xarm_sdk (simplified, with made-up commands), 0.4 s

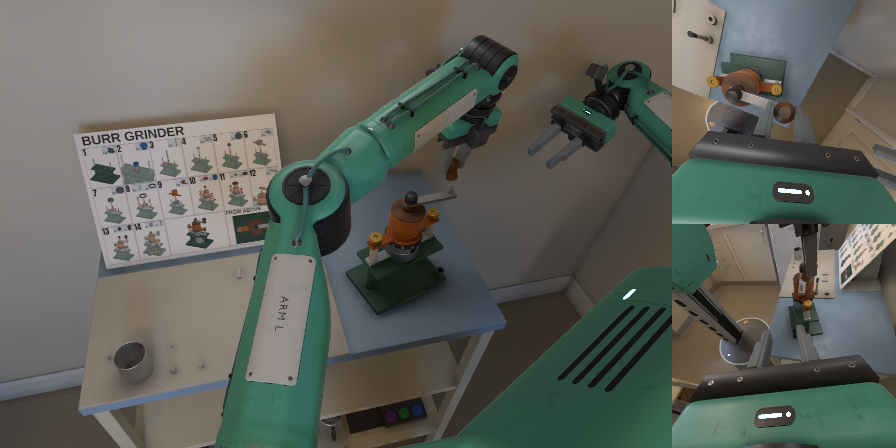R 664 -345 303, -30 83 -48, 94 34 0, 36. L 671 -161 299, 11 2 -99, 30 -95 1, 28. Base. Camera 26 197 841, 69 -15 -71, -18 -98 3
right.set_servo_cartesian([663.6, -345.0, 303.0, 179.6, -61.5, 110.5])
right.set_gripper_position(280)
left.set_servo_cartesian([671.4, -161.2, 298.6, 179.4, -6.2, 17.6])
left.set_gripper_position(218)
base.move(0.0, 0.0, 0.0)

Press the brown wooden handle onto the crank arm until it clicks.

right.set_servo_cartesian([663.6, -344.9, 303.0, 179.6, -61.5, 110.5])
left.set_servo_cartesian([662.8, -162.4, 294.3, 179.3, -15.7, 17.7])
left.set_gripper_position(1)
